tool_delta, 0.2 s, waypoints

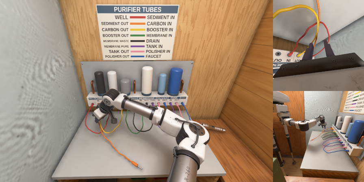R -218 463 520, -46 84 30, -54 1 -84, 35. Base. Head 0 28. Camera 618, 0 47 88, 100 0 0

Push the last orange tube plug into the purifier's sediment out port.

R522507492483502474500 B500500500 E501500
